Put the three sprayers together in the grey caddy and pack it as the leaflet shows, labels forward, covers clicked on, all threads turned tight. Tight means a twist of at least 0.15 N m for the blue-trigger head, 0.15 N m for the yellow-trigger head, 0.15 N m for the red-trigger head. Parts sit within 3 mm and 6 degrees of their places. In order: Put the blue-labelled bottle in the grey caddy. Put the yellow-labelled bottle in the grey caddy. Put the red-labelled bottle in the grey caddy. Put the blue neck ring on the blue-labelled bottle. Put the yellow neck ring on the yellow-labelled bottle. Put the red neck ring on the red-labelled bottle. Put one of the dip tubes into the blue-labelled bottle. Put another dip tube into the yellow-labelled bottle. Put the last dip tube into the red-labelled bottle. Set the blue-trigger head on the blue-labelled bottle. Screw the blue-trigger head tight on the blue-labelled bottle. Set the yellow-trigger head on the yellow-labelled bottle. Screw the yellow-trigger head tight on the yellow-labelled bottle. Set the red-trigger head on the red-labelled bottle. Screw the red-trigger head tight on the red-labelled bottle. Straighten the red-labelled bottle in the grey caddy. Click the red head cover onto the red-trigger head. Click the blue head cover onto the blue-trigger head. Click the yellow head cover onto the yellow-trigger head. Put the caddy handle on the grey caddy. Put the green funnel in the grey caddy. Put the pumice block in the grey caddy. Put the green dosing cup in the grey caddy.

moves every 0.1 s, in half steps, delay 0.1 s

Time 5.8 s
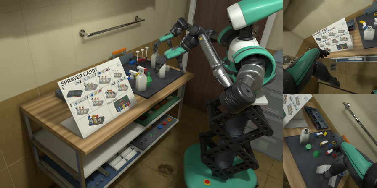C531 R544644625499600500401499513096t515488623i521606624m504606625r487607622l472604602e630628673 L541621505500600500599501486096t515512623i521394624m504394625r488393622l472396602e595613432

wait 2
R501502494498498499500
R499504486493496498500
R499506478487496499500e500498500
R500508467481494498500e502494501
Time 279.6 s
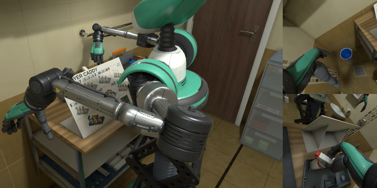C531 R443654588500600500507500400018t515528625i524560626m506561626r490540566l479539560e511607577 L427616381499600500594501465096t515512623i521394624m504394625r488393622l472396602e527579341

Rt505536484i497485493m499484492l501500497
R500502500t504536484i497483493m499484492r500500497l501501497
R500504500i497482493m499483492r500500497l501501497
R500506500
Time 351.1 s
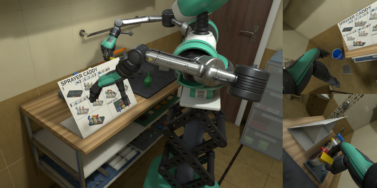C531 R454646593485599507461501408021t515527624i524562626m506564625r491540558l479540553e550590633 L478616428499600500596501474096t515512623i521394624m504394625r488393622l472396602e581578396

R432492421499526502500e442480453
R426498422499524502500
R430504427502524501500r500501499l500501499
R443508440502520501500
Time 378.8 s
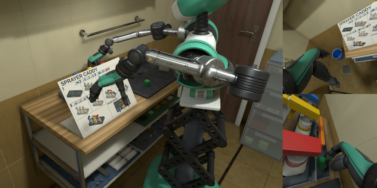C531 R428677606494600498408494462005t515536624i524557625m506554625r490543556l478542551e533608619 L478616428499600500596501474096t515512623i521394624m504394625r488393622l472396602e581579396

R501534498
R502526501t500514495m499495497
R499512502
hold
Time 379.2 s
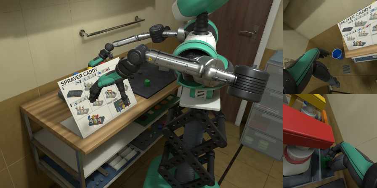C531 R428684607494600498408494462005t515536624i524557625m506554625r490543556l478542551e532611617 L478616428499600500596501474096t515512623i521394624m504394625r488393622l472396602e581579396

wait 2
Rt501510497i499494498m500496499
R500500500t500503499i500498499m500499499
Rt500499500i500501500m500501500
Rt500499500i500501500m500501500
R500500500t500498500i500502500m500502500
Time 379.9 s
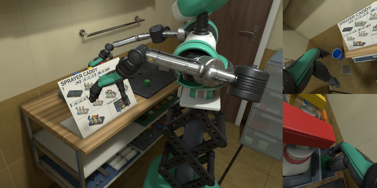C531 R428685607494600498408494462007t514535624i524558625m506555625r490543556l478542551e532612617 L478616428499600500596501474096t515512623i521394624m504394625r488393622l472396602e581579396

R500496500t500498500i500503500m500503500
R500480500t500495500i500506500m500508500r500499501l500499501
R500464500t501493500i500508500m500511500r500499502
R500470500i500506500m500508500r500500505l500499504
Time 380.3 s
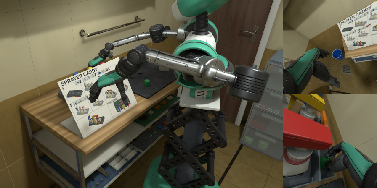C531 R428682607494600498408494462016t514531624i524563625m506561625r490542556l478541551e532611617 L478616428499600500596501474096t515512623i521394624m504394625r488393622l472396602e581579396

Rr500499504l501498505
R500498500r500499507l501499506
Rl501500503
Rm501500500r500499504l500500503
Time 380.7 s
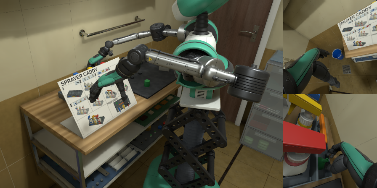C531 R428679607494600498408494462026t515527624i524567625m506567625r490541563l478539557e532609618 L478616428499600500596501474096t515512623i521394624m504394625r488393622l472396602e581579396

Rr500500502
R507498512498502499500t500494500i500505500m500506500
R519500533498506499500t500489500i500511500m500511500l501500501
R536500559498508499500t500484500i500515500m500516500
R550500582498510499500t500483500i500517500m500517500e545488545
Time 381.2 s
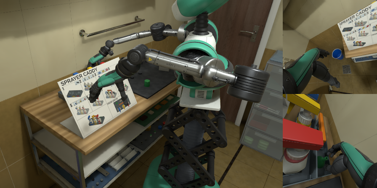C531 R429679609494600498407494464036t515522624i524572625m506572625r490540566l478539559e534609620 L478616428499600500596501474096t515512623i521394624m504394625r488393622l472396602e581579396

R563500587499512497500t500482500i500517500m500518500
R575500583499514497500t500482500i500518500m500517500
R585502571498514496500t500483499i500513500m500516500
R593500562498516496500
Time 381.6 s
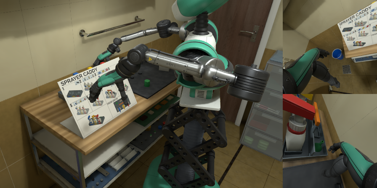C531 R442680627495600498404495472080t515500625i524595626m506595625r490540566l479539559e546606631 L478616428499600500596501474096t515512623i521394624m504394625r488393622l472396602e581579396

R599500553498514496500i500504499
R603500547499514497500e595476537
R605498541498514496500e598480529
R606498539498514496500e598486522
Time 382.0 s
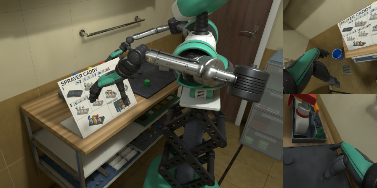C531 R462680639496600497402496482096t515489623i524603625m506605625r490540566l479539559e565602640 L478616428499600500596501474096t515512623i521394624m504394625r488393622l472396602e581579396

R607502537498514496500e600494514
R605500536497514498500
R607500537497514498500
R607500537498514496500
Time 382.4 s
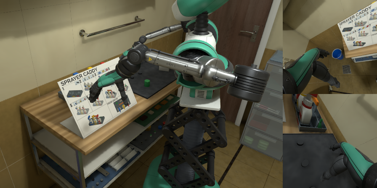C531 R484680647497600496400497493096t515489623i524603625m506605625r490540566l479539559e587600643 L478616428499600500596501474096t515512623i521394624m504394625r488393622l472396602e581579396

R607500537498514496500
R605500536498514496500
R605500536498512496500e588502470
R605498536497512498500e586506465
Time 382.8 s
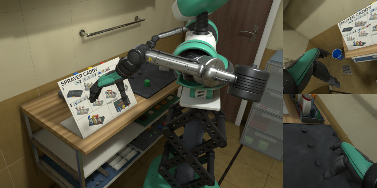C531 R507680654498600495400499504096t515489623i524603625m506605625r490540566l479539559e608600640 L478616428499600500596501474096t515512623i521394624m504394625r488393622l472396602e581579396

R606498534497514498500e581506462
R608498535497514498500e573504459
R606496534498514496500e572506454
R606494534498514496500e566502452
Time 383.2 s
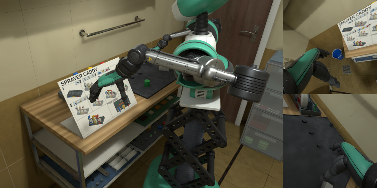C531 R529680662499600493401500513096t515489623i524603625m506605625r490540566l479539559e625601632 L478616428499600500596501474096t515512623i521394624m504394625r488393622l472396602e581579396

R596496528497512498500e554502456
R576498522497508498500e538502467
R548504514498506499500
R520508506
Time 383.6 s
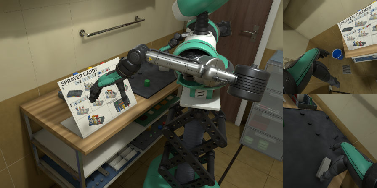C531 R549679668500600491402501522096t515489623i524603625m506605625r490540566l479539559e637602623 L478616428499600500596501474096t515512623i521394624m504394625r488393622l472396602e581579396

R504510500
hold
hold
R500500500
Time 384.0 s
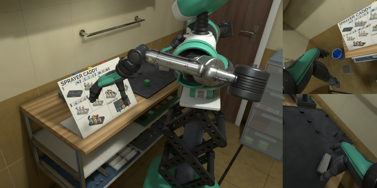C531 R552681669500600491403502523096t515489623i524603625m506605625r490540566l479539559e638602622 L478616428499600500596501474096t515512623i521394624m504394625r488393622l472396602e581578396

hold
hold
R501510503t500508501i500497500m500495500
R504522505i500497500
R504532505t500507501i500498500m500495500
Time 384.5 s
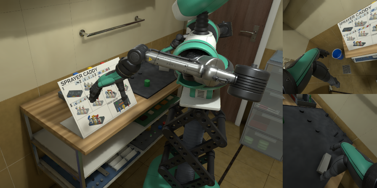C531 R552682669500600491403502523093t515493624i524599626m506602625r490540566l479539559e638602622 L478616428499600500596501474096t515512623i521394624m504394625r488393622l472396602e581578396

R501534503t500505500i500502499m500495500
R500530500t500504500i500504498m500495500
R501524498t500504500i500505498m500495500
R500512500t500499500i500509498m500495500
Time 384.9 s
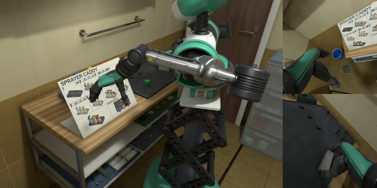C531 R552689670500600491403502523082t515499624i523596627m506596625r490540566l479539559e636604624 L478616428499600500596501474096t515512623i521394624m504394625r488393622l472396602e581578396

R500504500m500495500
Rm500495500
Rt500507501i500501500m500498500
Rt501522501i500493502m500492500r500500498l500500498
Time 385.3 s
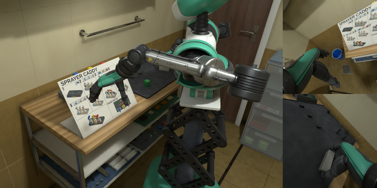C531 R552690670500600491403502523084t515498624i523602626m506591625r490540566l479539559e636604624 L478616428499600500596501474096t515512623i521394624m504394625r488393622l472396602e581578396

Rt502535498i499486503m500486498r500500497
Rt501535497i499485503m500482498l501500497
Ri499487502m500478497r500500497
Rr500500497l501501498
Rl500500498
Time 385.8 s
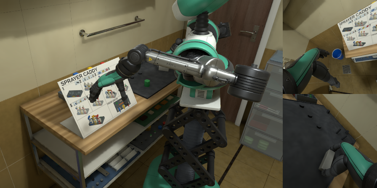C531 R552690670500600491403502523075t516504625i523595627m506593626r490540562l479539556e636604624 L478616428499600500596501474096t515512623i521394624m504394625r488393622l472396602e581578396

Rt501533496i500490501r500500497l500500498
hold
Rt500533496r500501497l500501498
R500498500t500530497i500493501m500483498l500501498
R500492500t499526498i500495501m500485498r500501498l500501498
R501484498t499522499i500497501m499486499r500501498
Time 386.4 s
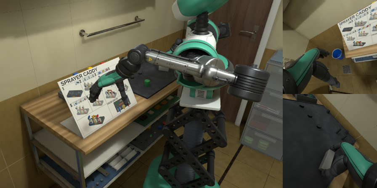C531 R552690670500600491403502523075t515504625i523594627m507593625r490541558l478540553e636604624 L478616428499600500596501474096t515512623i521394624m504394625r488393622l472396602e581578396

R508466495t499520499i500497501m499486499l500501499
R517452487t500518500m500485499r500501499
R530444479t500516500r500501499
R538444470t500516500i500496501
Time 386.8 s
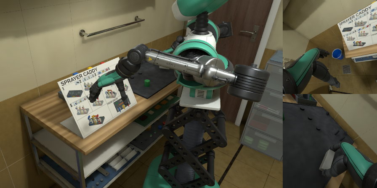C531 R554683669500600491403502523077t515504625i524597627m506593625r490542556l478542551e639602621 L478616428499600500596501474096t515512623i521394624m504394625r488393622l472396602e581578396

R534452472i500498501m500487499
R526464478
R516480486t501516500e517498477
R509490494m500488499e508504488
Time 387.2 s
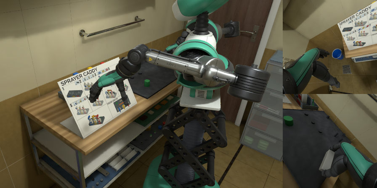C531 R561674663500600492403502523077t514503625i524596627m506593626r490543556l478542551e646599613 L478616428499600500596501474096t515512623i521394624m504394625r488393622l472396602e581578396

R504496498i499498500
hold
hold
hold
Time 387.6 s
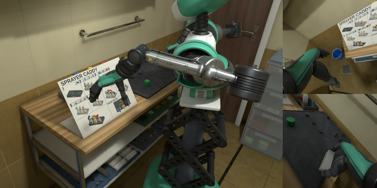C531 R562672662500600491403502523077t515502625i524596627m506592626r490543556l478542551e647599611 L478616428499600500596501474096t515512623i521394624m504394625r488393622l472396602e581579396

B500500501
B500501507
B501503518
B501506531
B502508544
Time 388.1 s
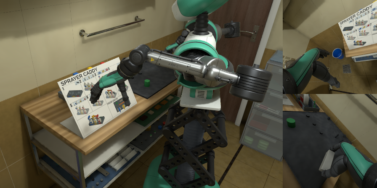C531 R559673661500600491402502521077t515502625i523596627m506592626r490543556l478542551e645599612 L480616426499600500597501476096t515512623i521394624m504394625r488393622l472396602e584579396

B502510555
B503512565
B503513572
R500498500 B503514576
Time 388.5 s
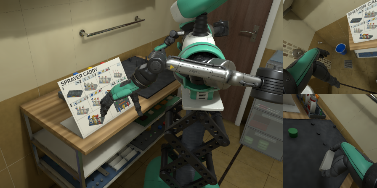C531 R534673653501600491400502506077t515502625i523596627m506592626r490543556l478542551e627599617 L493616408499600500600501491096t515512623i521394624m504394625r488393622l472396602e600579394

B502514578
B502514578
B503514575
B503513569
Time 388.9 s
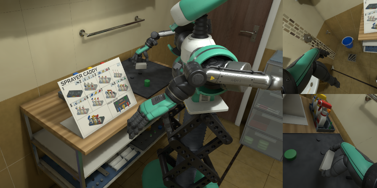C531 R502672634503600492401502483077t515502625i523596627m506592626r490543556l478542551e601599620 L517616385499600500599501513096t515512623i521394624m504394625r487393622l472396602e624579396

B502511561
B502509551
B502507539
B501505526
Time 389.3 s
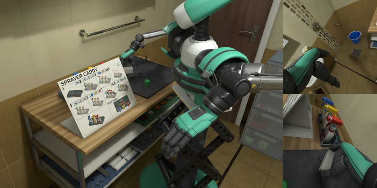C531 R480672613505600493406502466077t515502625i523596627m506592626r490543556l478542551e579599617 L539616372499600500595501531096t515512623i521394624m504394625r488393622l472396602e643579402

B500503513
hold
hold
hold
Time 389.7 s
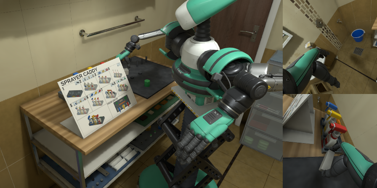C531 R475672607505600493408502461077t515502625i523596627m506592626r490543556l478542551e574599616 L546616369499600500593501536096t515512623i521394624m504394625r487393622l472396602e648579404

hold
hold
hold
E494502
E473508
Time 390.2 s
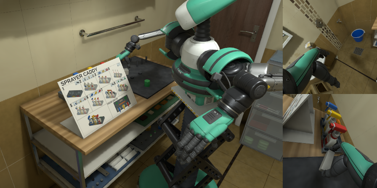C531 R475672607505600493408502461077t515502625i523596627m506592626r490543556l478542551e574599616 L545616369499600500593501536096t515512623i521394624m504394625r488393622l472396602e647579404

E443516
E416524
E408526
E422522
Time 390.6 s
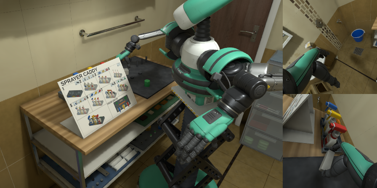C531 R475672607505600493408502461077t515502625i523596627m506592626r490543556l478542551e574599616 L545616369499600500593501536096t515512623i521394624m504394625r488393622l472396602e647579404

hold
Ri499500500m500489499
hold
hold
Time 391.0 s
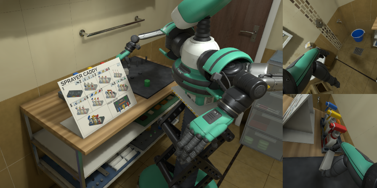C531 R475672607505600493408502461077t515502625i523596627m506592626r490543556l478542551e574599616 L545616369499600500593501536096t515512623i521394624m504394625r488393622l472396602e647579404

hold
hold
hold
R494474503496500499500
R489448506489502498500
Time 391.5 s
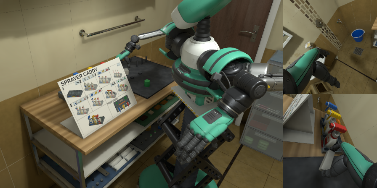C531 R475672607505600492408502461077t515502625i523596627m506592626r490543556l478542551e574599616 L545616369499600500593501536096t515512623i521394624m504394625r488393622l472396602e647579404

R482420508481502496500
R479402508477504495500
R472394501479504497500
R464396492483504498500
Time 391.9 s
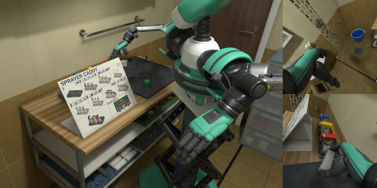C531 R471654608507598479407499463077t515502625i523596627m506592626r490543556l478542551e572599617 L545616369499600500593501536096t515512623i521394624m504394625r488393622l472396602e647579404

R454406476492506500500t499516500i501499500
R446416461499508504500
R438426446507510507500e462488509
R434434436513512509500e458484507
